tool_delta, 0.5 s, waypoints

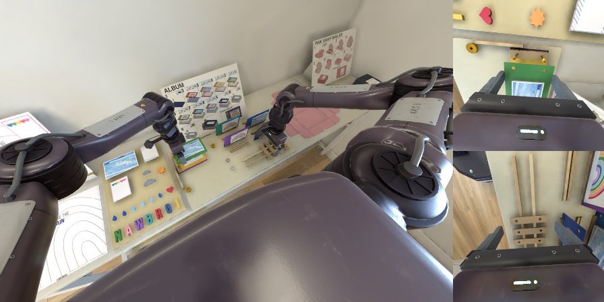R 208 623 418, -1 100 0, -50 0 86, 110. L -219 608 364, 0 100 0, -50 0 86, 99. Base. Head -31 58. Camera 701, 0 85 53, 100 0 0

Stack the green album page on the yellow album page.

R500500500 L512500504500499499489 B500500500
